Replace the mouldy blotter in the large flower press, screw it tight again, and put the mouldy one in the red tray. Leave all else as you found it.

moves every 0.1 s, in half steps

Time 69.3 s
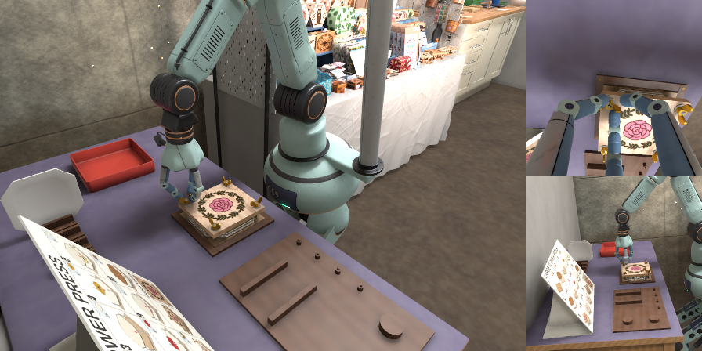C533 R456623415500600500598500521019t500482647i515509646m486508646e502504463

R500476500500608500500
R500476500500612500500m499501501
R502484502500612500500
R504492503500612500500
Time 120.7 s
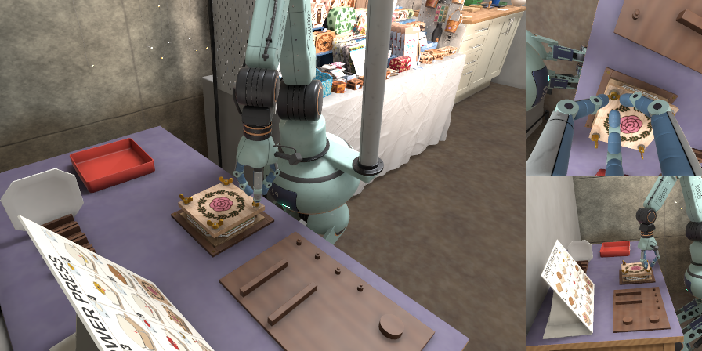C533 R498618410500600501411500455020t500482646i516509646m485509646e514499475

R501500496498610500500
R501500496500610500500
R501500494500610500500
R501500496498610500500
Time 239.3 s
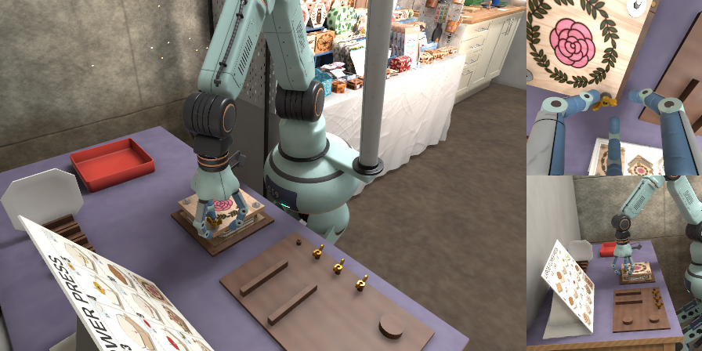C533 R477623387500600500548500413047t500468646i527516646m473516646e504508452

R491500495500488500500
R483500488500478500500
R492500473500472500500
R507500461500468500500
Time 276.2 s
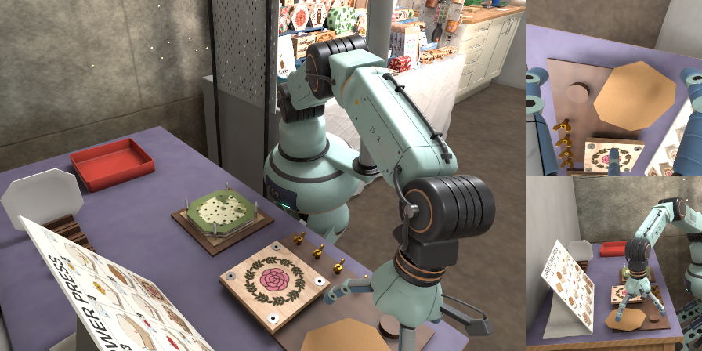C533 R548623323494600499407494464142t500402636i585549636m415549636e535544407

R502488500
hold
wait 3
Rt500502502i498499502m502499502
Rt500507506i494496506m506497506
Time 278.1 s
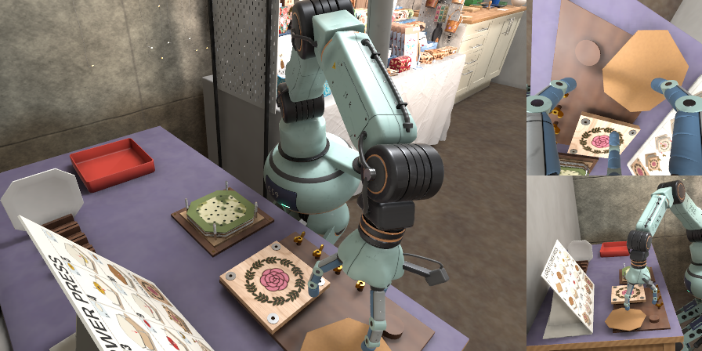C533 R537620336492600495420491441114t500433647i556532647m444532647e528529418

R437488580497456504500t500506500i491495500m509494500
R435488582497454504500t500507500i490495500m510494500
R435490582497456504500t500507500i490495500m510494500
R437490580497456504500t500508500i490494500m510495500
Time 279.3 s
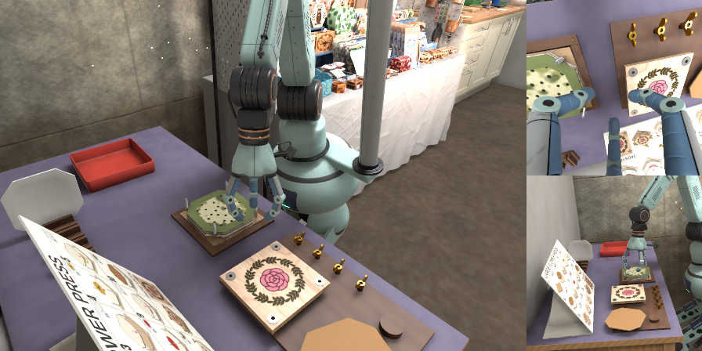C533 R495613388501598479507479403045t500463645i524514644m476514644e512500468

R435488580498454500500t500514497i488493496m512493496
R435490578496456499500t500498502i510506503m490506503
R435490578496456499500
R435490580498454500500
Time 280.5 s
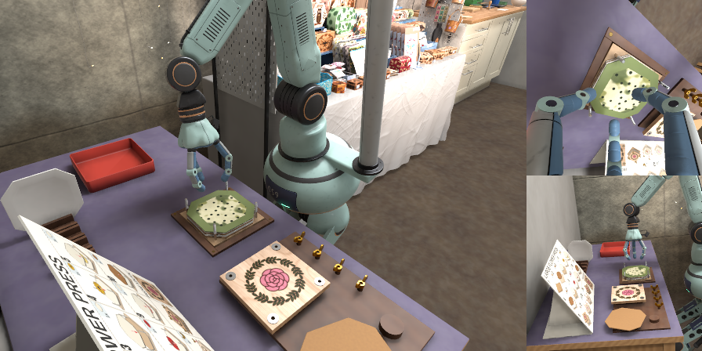C533 R468617421518596479563472427059t500462646i532519647m468519647e510500473

hold
hold
hold
R500522500500502500500
R502544502
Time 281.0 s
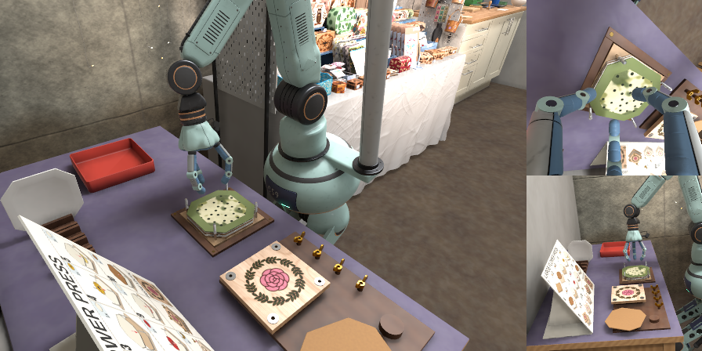C533 R468620421518596479562472427059t500462646i532519647m468519647e509500473

R500546502500502500500
R500536500
R502526498
R502518498
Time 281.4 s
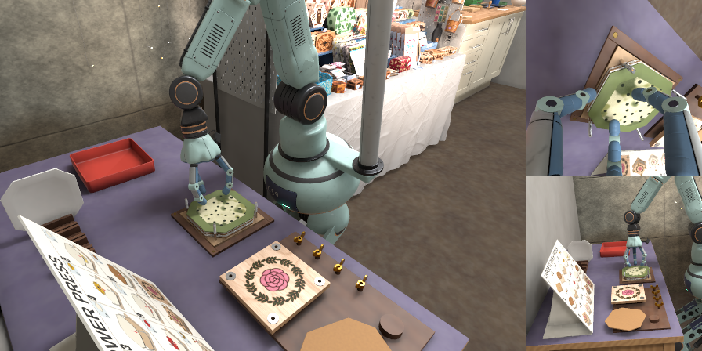C533 R468627421518596479562472426059t500462646i532519647m468519647e505502469

R503510496
R505504493
R507500491
R507498493
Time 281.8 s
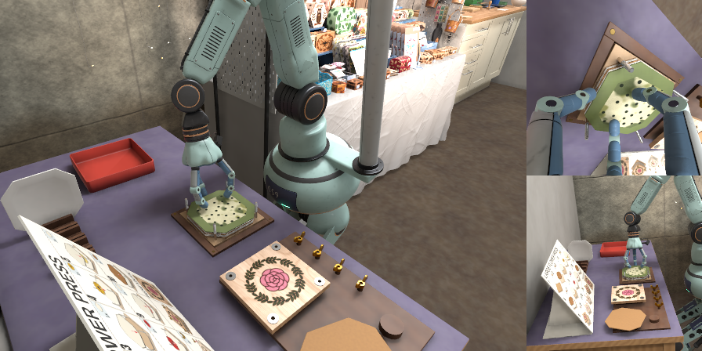C533 R469628420518596479562473426059t500462646i532519647m468519647e504502468

R505494495
R503488496498500500500
R500484500491500493500
R499480504482500483500t500502500
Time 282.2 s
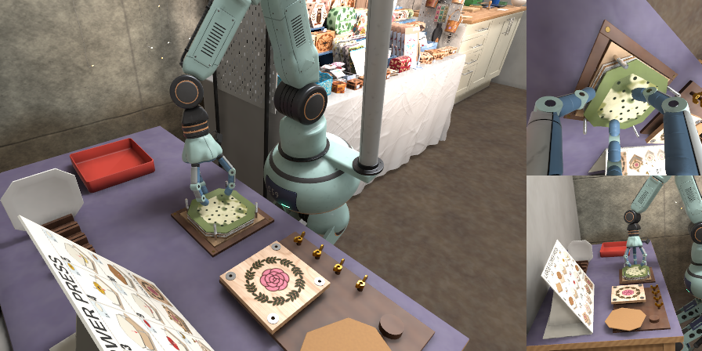C533 R470625419521594475561467428060t500461647i532519647m468519647e505502469

R497480504477500479500
R497482504473500476500t500503500
R497482504471500476500
R497484504471500476500
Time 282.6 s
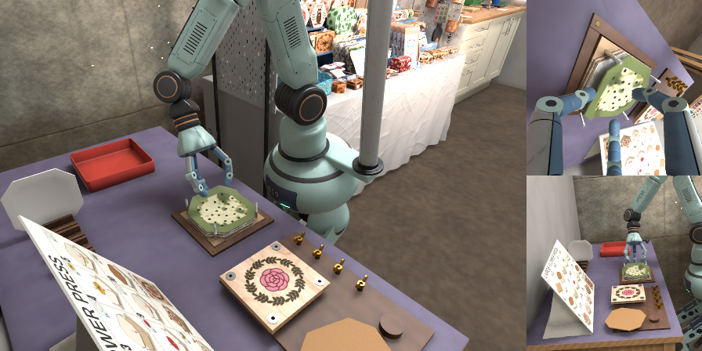C533 R469620420536583457553444437059t500461647i532519647m468519647e501503470

R498486502473500476500t500503500
R498490502475500478500t500503500
R500492500478500481500t500501500
R502492498482500483500t500499500
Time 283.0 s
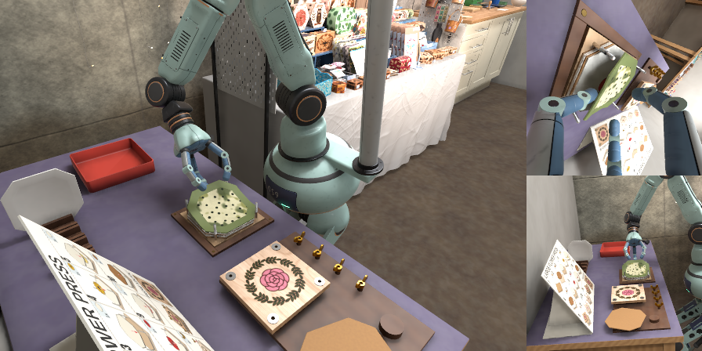C533 R469618419547567443543426448058t500464647i532519647m468519647e493506469

R505494495487500488500
R507498491491500493500
R512498487t500499500
R512500487
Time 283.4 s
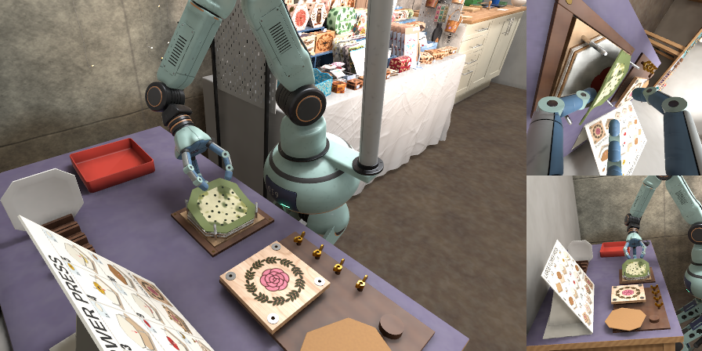C533 R471617417550562440540421453059t500463647i532519647m468519647e490508468

R509500491
hold
hold
hold
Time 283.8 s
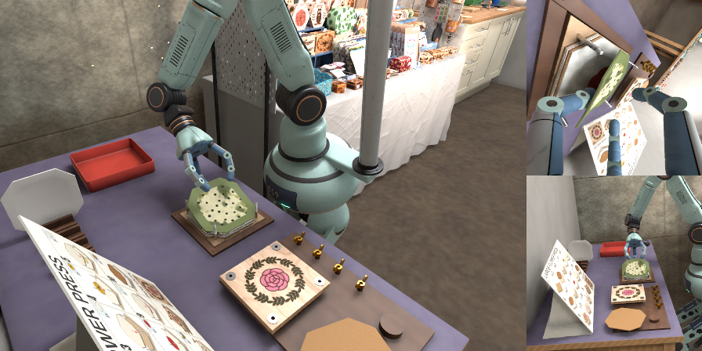C533 R472617417550562440540421453059t500462647i532519647m468519647e490507468

R498502502t500505500i496497500m504497500
R497504504
R497504504t500505500i496497500m504497500
R497504504t500505500i495498500m504498500
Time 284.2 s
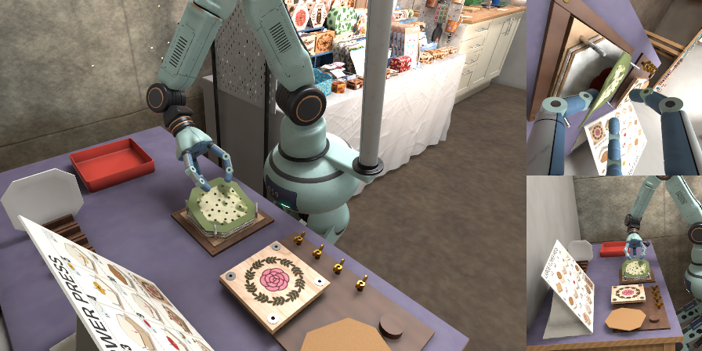C533 R471618417550562440540421453049t500467647i528516647m472516647e490508468

R496504503t500505500i495498500m504498500
R498504502t500505500i495498500m504498500
R498504502t500505500i496497500m504498500
R497504504t500505500i496497500m504498500
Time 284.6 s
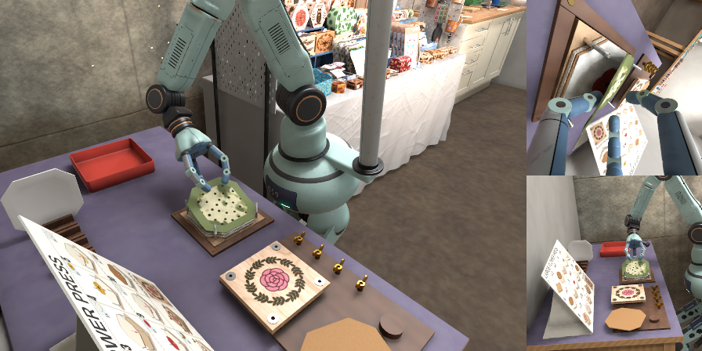C533 R471618418550562440540421453038t500473647i523514647m476514647e489508468

R497504504t500505500i496497500m504498500
R497504504t500506500i495497500m504497500
R497504504t500506500i495497500m504497500
R497504504t500506500i495497500m504497500
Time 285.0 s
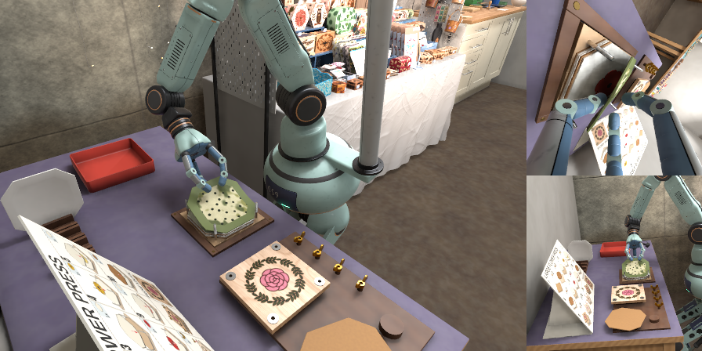C533 R470619418550562440540421453027t500479647i519511647m480511647e488509468

R498504502t500506500i495497500m505498500
R498502502t500506500i495497500m505498500
R498496502505500505500t500506500i495497500m505498500
R498488500511500510500t500506500i495497500m505497500
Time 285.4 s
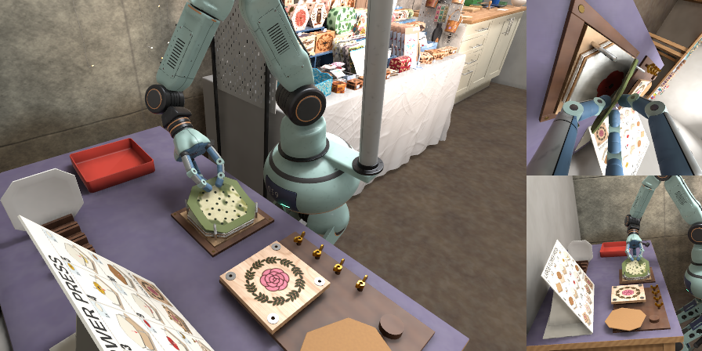C533 R469619419549565441541424451013t500487647i512507647m486509647e488508468

R503474494511500510500t500506500i495497500m505497500
R507462491509500507500t500506500i495497500m505497500
R512454487507500505500t500506500i495497500m505497500
R514448484505500505500t500501499i499499499m505497499
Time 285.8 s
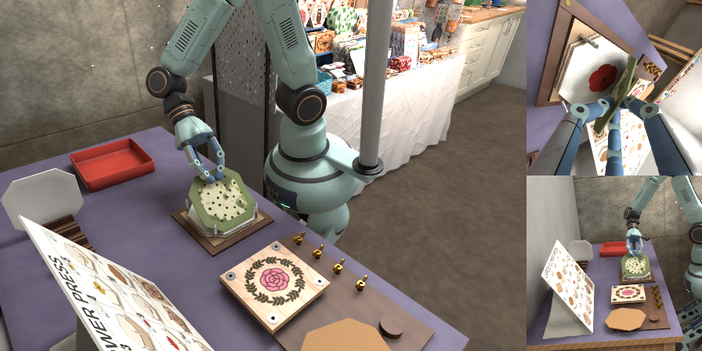C533 R471611417545571446545429446004t500492648i509506648m490506648e499504470

R514442484507500507500m506496499
R512434487511498508500t500505498i496497498m502498499
R507422493518498515500t500510496i492495496m504497497
R500418498525500522500t500513495i488492494m507495495
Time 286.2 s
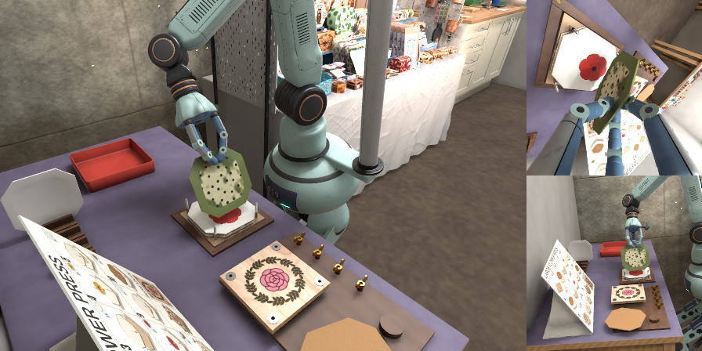C533 R473598415541578453550438440002t500492648i507506647m493506647e513499475

R487422504527502524500t500513494i487491492m511492492
R470438512523502521500
R446470525516500514500
R425496534511500508500m510492493
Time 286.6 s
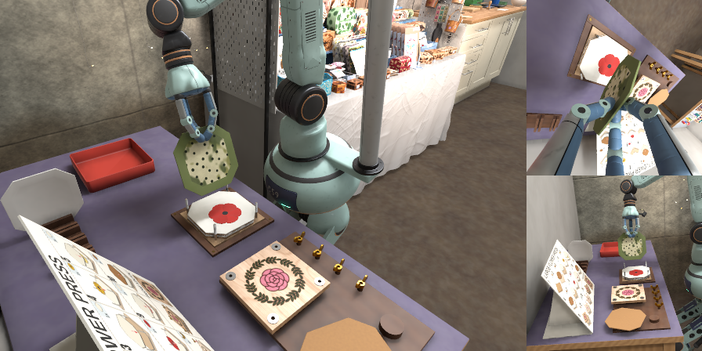C533 R464585419527591468558458430000t500493648i506506647m493506646e520497480

R406514542506502503500
R392522550504502503500
R388526554503502504500
R388526554505502505500
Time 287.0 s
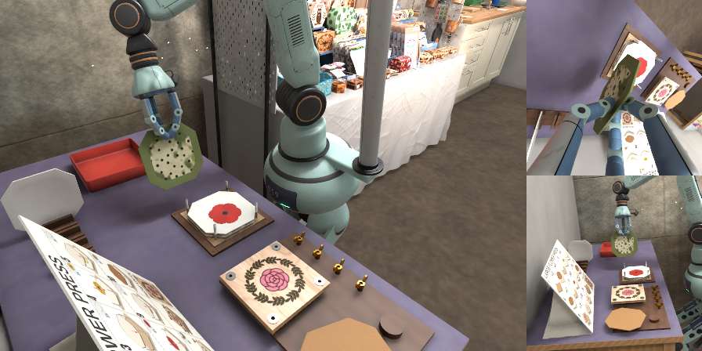C533 R441590430524592470558461428000t500493648i506506647m493506646e507501474

R388526552505502505500
R392526550504502503500
R407522544504502503500
R425518536503502504500
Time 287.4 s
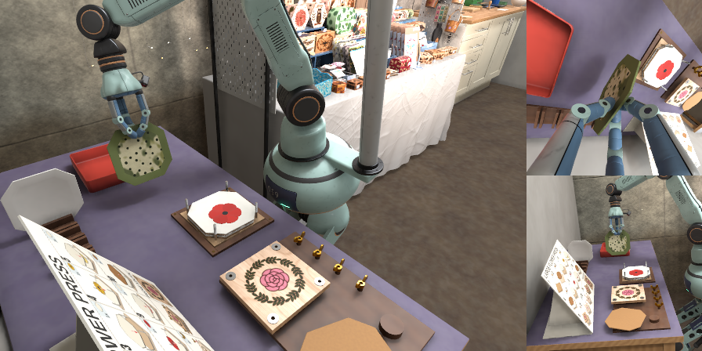C533 R422594439523593472558464427000t500493648i506506647m493506646e489507472

R446512525501502504500
R468508516
R485504506
hold
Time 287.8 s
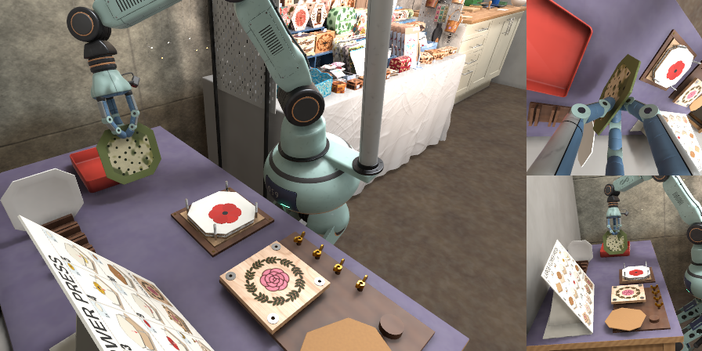C533 R413596443521594473558465426000t500493648i506506647m493506646e483510472

hold
hold
hold
R500508502493500495500
R498518502485500488500
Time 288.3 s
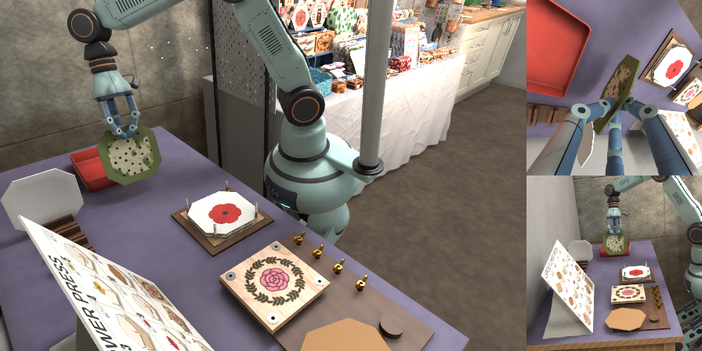C533 R414598443524592469557461427000t500493648i506506647m493506646e482511472

R495534505473500478500
R495546505464502471500
R492552511463502473500
R490548513471500478500
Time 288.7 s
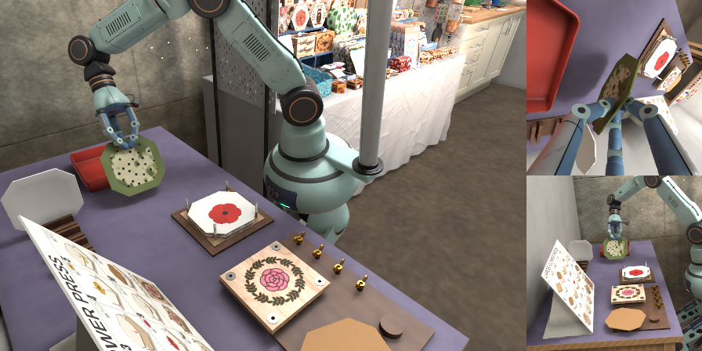C533 R413607445539577449547436439000t500493648i506506647m493506646e469519476

R490544513482500485500
R488542515491500493500
R488536517
R488530517
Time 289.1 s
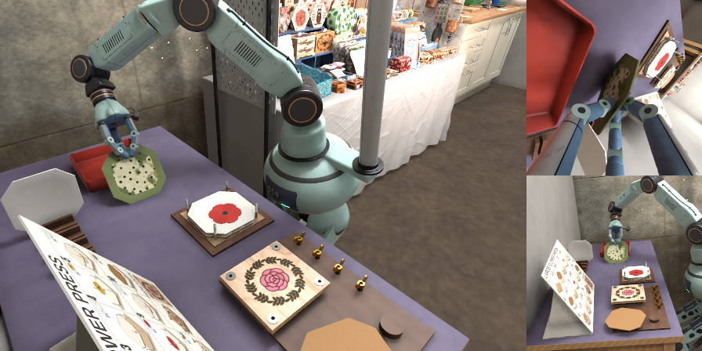C533 R411614447543571444543429444000t500493648i506506647m493506646e460527479

R488526515
R488526515
R488524515m509493494
R490522515502500502500
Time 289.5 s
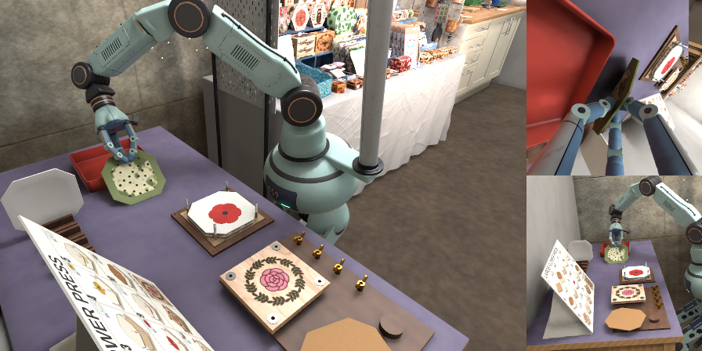C533 R408620451543571444543430444000t500493648i506506647m493506646e457531480

R490518513
R492514511t500509496i492493495m507494496
Rt500503499i497497499m502498499
Rt500499500i501501500m499501500
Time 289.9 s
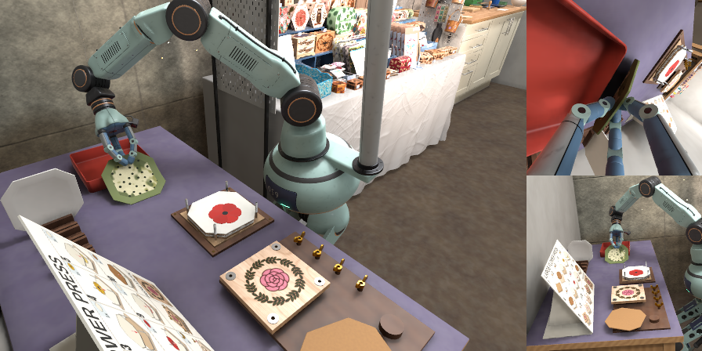C533 R406623453542572445544430443001t500493648i506506647m493506647e455533481

Rt500497500i503502500m497502500
Rt500495499i504502499m496502499
Rt500483498i515507499m487506500
Rt500485498i512505499m489505500
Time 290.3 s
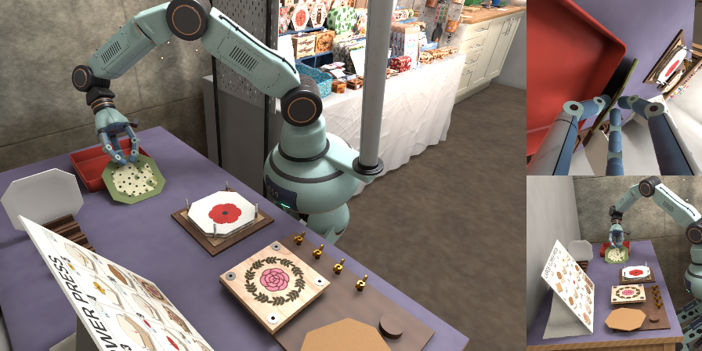C533 R406623453542572445544430443019t500482647i514510646m486510646e455533481

Rt500491499i509503500m492503500
hold
hold
hold
hold
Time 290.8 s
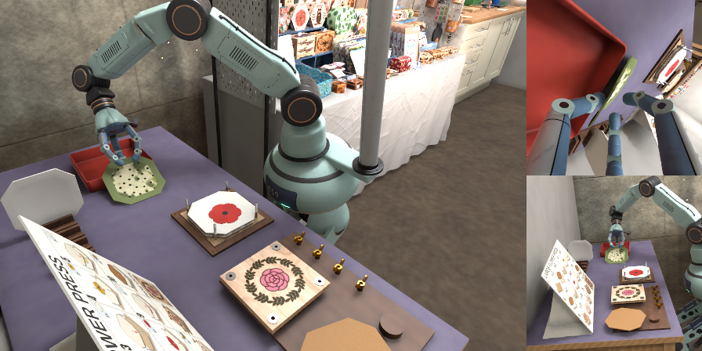C533 R406623453542572445544430443030t500477647i519512646m481512646e455533481

R495500505504500501500
R490498513506500503500
R485494518507500507500
R483490522513500512500
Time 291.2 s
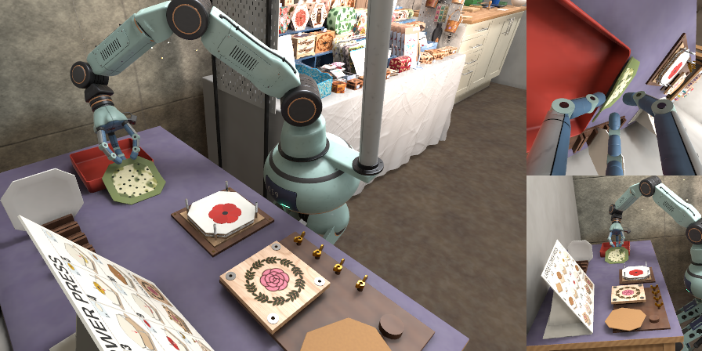C533 R404622456540576448546435440030t500477647i519512646m481512646e455532482

R481482524522500517500
R480470526529500522500t500498500i503501500m497501500
R483454518531500524500
R489440507529500522500t500498500
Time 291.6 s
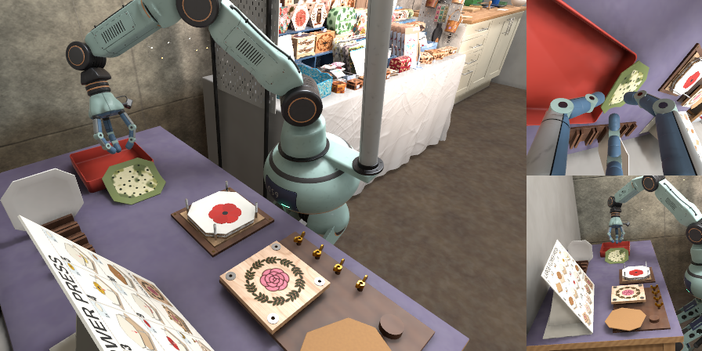C533 R400615461527590465555456429034t500475647i522512646m478512646e462525480

R490418497529500522500
R490402487529500522500
R486408468525500522500
R481422447521498521500
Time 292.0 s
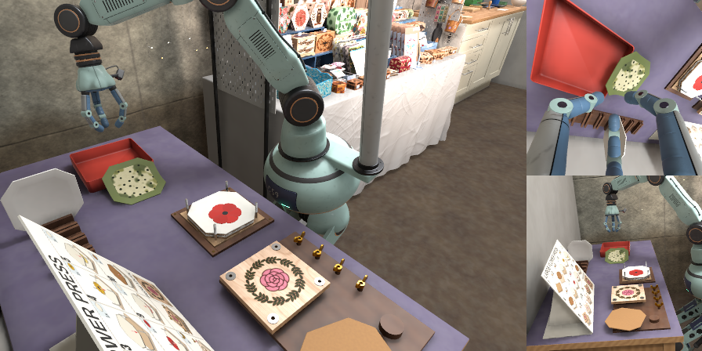C533 R397596456511598484560480422035t500475647i522513646m478513646e474516475

R476454422516498518500
R471480401510496515500
R469498387504496515500
R468506381500496514500
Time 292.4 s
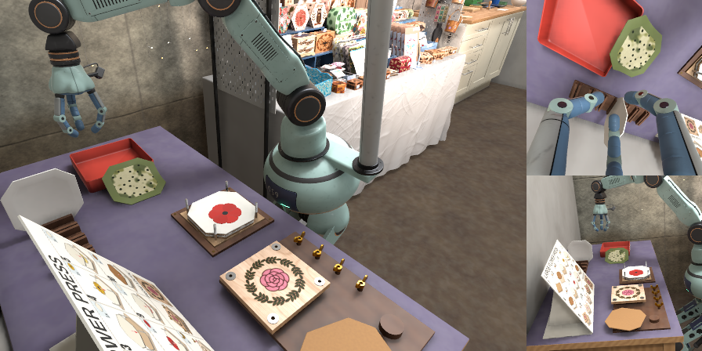C533 R391592438501600491563492423035t500475647i522513646m478513646e474517467

R468508379500496512500
R468510381500496512500
R471510399498496512500
R479506418499496510500
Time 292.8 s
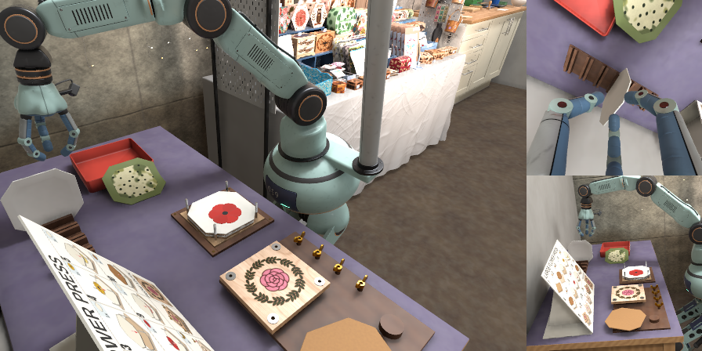C533 R384594411492599491566499425035t500475647i522513646m478513646e468527456

R485504446499498506500
R490504466
R496502485498500502500
hold
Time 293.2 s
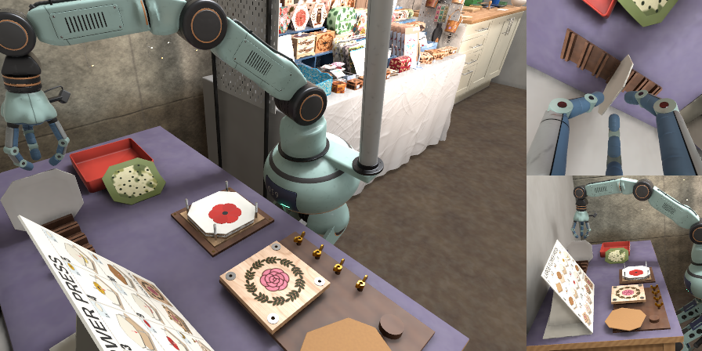C533 R382594405490599491567500425035t500475647i522513646m478513646e465532452

hold
hold
hold
R500510500502500498500t500502499i498499499m502499499
R502522498507502495500t500505499i493496498m506496498
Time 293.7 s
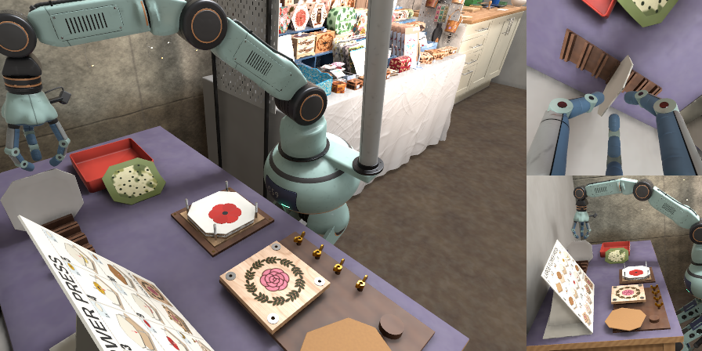C533 R382595405491599492567500425033t500475646i522512646m479512646e465532452

R503534494509504491500t500501500i498499500m501499500
R503540494510504487500t500503499i495498499m504498499
R503536496510502489500t500500501i500500501m500501500
R502530498507502491500t500504499i496498499m504498499
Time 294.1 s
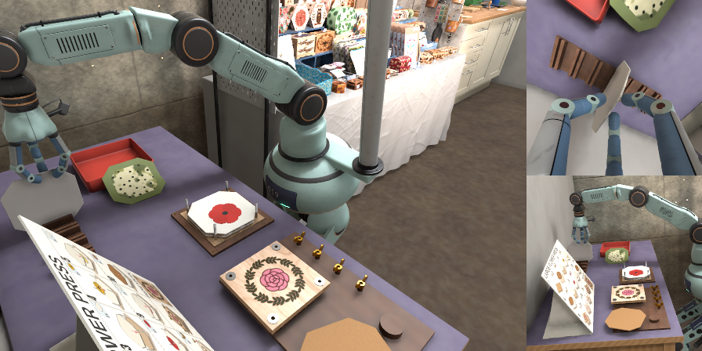C533 R383603404499600499565500424026t500478646i518510646m482511645e461540448

R502516498t500503501i498499501m502499501
Rt500504501i497498501
Rt500503501m501499502
Rt500505500i496498500m503498501
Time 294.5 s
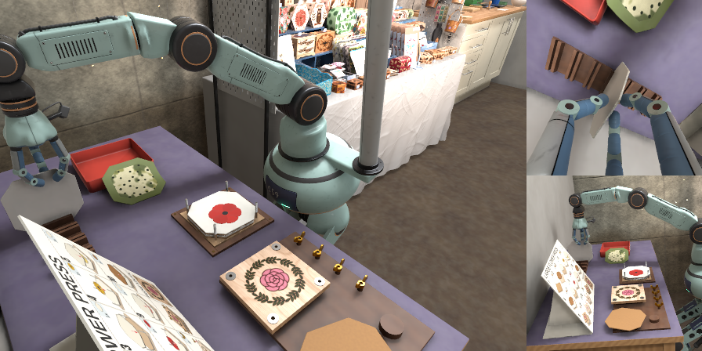C533 R383604404500600500564500424020t500483647i515509647m484509647e459543447

R500500500t500505500i496497500m504498500
Rt500505500i496497500m505497500
Rt500505500i496498500m505497500
Rt500505500i495498500m504497500
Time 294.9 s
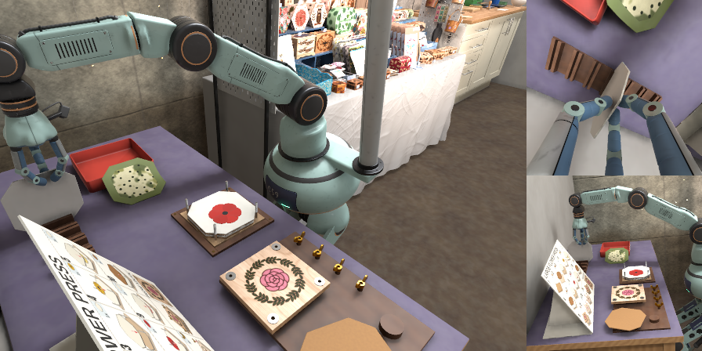C533 R383604404500600500564500424008t500489647i511506647m489507647e459543447

Rt500505500i495498500m505497500
Rt500500499i499499500m505497500
Rt500499499m506496499
Rt500503498i497497498m503498498
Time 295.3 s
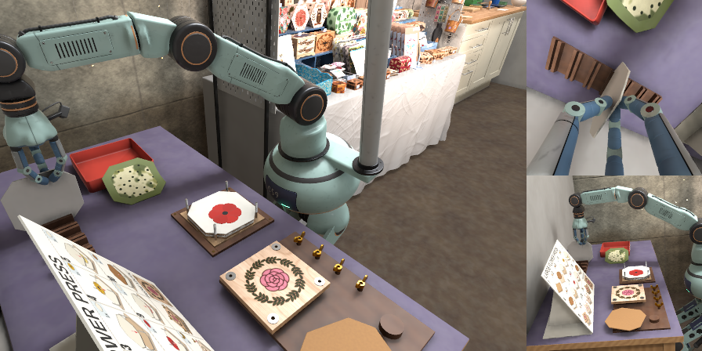C533 R383604404500600500565500424005t500488647i509505647m493505648e459543447

Rt500508498i493495497m506496496
Rt500511496i489493494m509494494
Rt500511495i488493493m511492492
R500498500
R500488500
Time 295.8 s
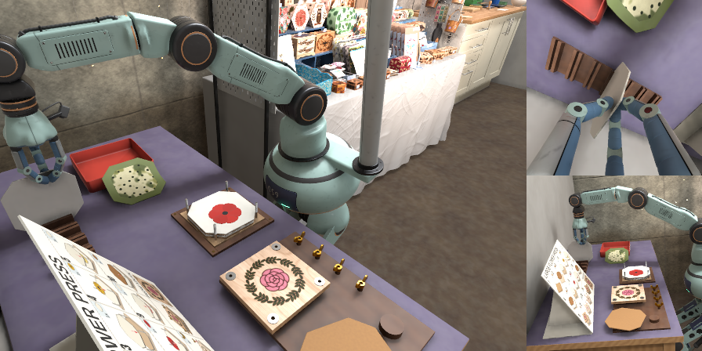C533 R383604404500600500564500424001t500491647i506505647m494505646e459543447

R500478500t500510495m509493494
R502466502
R507454505
R520446513
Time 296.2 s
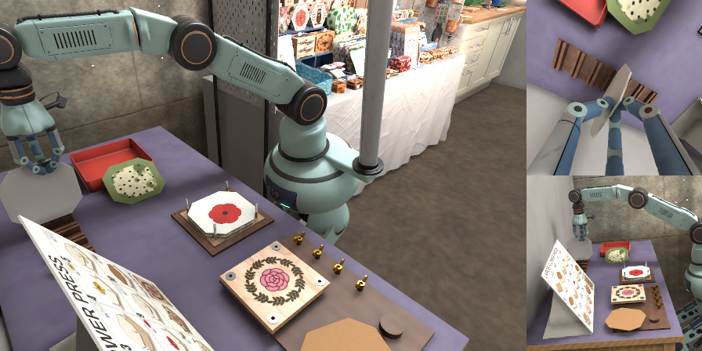C533 R384597404500600500565500424001t500491647i506505646m494505646e460542447

R536444521
R561458526498500498500
R583480527497500496500
R605492528495500493500
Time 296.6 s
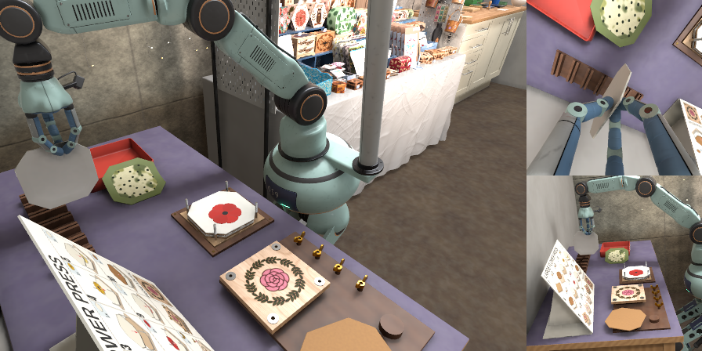C533 R396589409501600498564498424001t500491647i506505646m494505646e472525453

R621496532493500493500
R626498535493500493500
R628498535493500493500
R629498533495500491500
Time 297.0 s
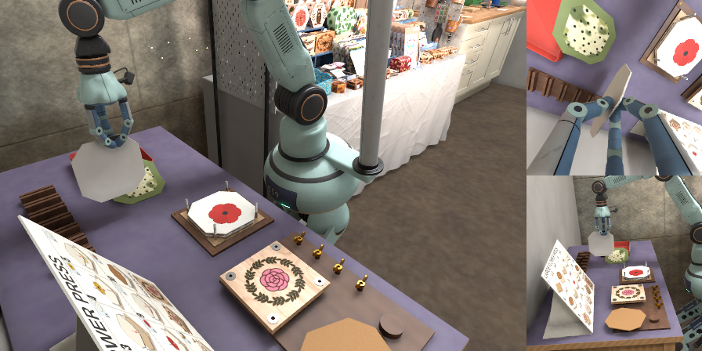C533 R419588415504600493564492424001t500491647i506505646m494505646e493507464

R629498533495500491500
R622498535493498491500
R623498533493498491500
R623500531491500489500
